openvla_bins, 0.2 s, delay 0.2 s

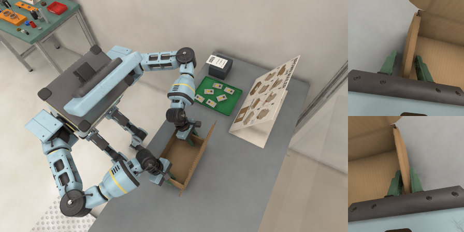R -11 307 1001, 50 61 61, -47 79 -40, 19. L 108 129 1106, 48 63 61, -48 77 -42, 42. Base. Camera 1864, -7 -51 -86

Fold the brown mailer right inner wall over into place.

129 128 129 128 129 129 22 128 128 128 128 128 128 98 128 128 128
